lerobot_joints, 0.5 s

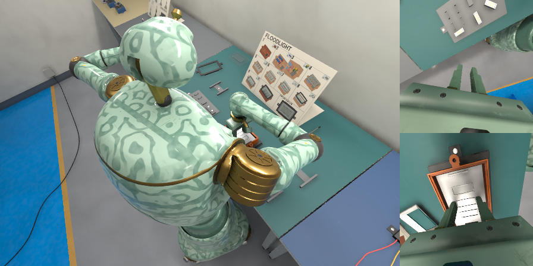R joints 60 15 -83 106 95 -117 53, 349 -5 48, -1 1 -100, -96 29 1, 45. L joints 101 97 -99 128 119 -104 5, 315 430 191, 1 -1 -100, -85 -53 0, 20. Torso joints 345. Base. Camera -97 -331 855, 34 49 -81, 65 -74 -18
{"right_j1.pos": 60.1, "right_j2.pos": 14.9, "right_j3.pos": -83.3, "right_j4.pos": 105.9, "right_j5.pos": 94.9, "right_j6.pos": -117.0, "right_j7.pos": 53.4, "right_grip.pos": 41, "left_j1.pos": 101.1, "left_j2.pos": 96.9, "left_j3.pos": -99.4, "left_j4.pos": 127.8, "left_j5.pos": 119.2, "left_j6.pos": -103.8, "left_j7.pos": 5.5, "left_grip.pos": 18, "t1.pos": 345.0, "forward.pos": 0.0, "left.pos": 0.0, "turn_left.pos": 0.0}

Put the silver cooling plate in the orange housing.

{"right_j1.pos": 59.7, "right_j2.pos": 14.8, "right_j3.pos": -83.1, "right_j4.pos": 105.8, "right_j5.pos": 94.5, "right_j6.pos": -117.3, "right_j7.pos": 53.4, "right_grip.pos": 54, "left_j1.pos": 101.1, "left_j2.pos": 96.9, "left_j3.pos": -99.4, "left_j4.pos": 127.8, "left_j5.pos": 119.3, "left_j6.pos": -103.8, "left_j7.pos": 5.5, "left_grip.pos": 18, "t1.pos": 344.8, "forward.pos": 0.1, "left.pos": -0.2, "turn_left.pos": 0.0}
